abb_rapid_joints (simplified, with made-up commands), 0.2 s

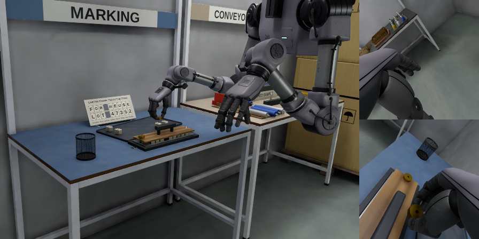R joints -2 19 110 31 -71 -18, 460 -312 113, 0 0 -100, 91 41 0, 21, tips 16 29 124, 22 66 125, 5 63 125, -12 42 56, -28 40 51. L joints -4 7 139 -9 -101 23, 380 331 260, 0 0 -100, -91 -42 -1, 96, tips 15 12 123, 26 -105 124, 5 -106 125, -16 -106 122, -40 -102 103. Torso joints 509. Base. Camera 773 1148 501, -26 -93 -26, -96 26 5
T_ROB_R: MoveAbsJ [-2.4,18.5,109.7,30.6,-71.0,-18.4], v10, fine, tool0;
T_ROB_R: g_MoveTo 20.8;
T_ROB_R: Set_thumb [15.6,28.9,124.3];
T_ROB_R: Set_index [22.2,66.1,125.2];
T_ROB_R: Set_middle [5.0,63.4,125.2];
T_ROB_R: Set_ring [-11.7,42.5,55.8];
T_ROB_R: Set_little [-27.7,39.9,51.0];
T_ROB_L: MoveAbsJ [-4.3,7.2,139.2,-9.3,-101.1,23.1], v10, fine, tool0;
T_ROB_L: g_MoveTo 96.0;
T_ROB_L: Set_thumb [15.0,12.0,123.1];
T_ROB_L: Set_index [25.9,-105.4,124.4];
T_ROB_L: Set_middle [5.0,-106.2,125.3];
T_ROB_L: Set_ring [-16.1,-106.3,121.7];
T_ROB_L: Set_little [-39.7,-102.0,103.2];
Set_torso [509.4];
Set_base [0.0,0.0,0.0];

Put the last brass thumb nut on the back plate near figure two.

T_ROB_R: MoveAbsJ [-5.5,29.3,111.2,51.1,-72.5,-35.7], v500, fine, tool0;
T_ROB_R: g_MoveTo 5.7;
T_ROB_R: Set_thumb [17.2,42.4,120.9];
T_ROB_R: Set_index [21.2,59.0,123.2];
T_ROB_R: Set_middle [5.0,57.8,122.7];
T_ROB_R: Set_ring [-11.6,42.4,55.9];
T_ROB_R: Set_little [-27.3,39.5,51.2];
T_ROB_L: MoveAbsJ [-4.2,7.3,139.1,-9.3,-101.0,23.1], v10, fine, tool0;
T_ROB_L: Set_thumb [15.0,11.9,123.1];
Set_base [0.1,0.1,0.0];
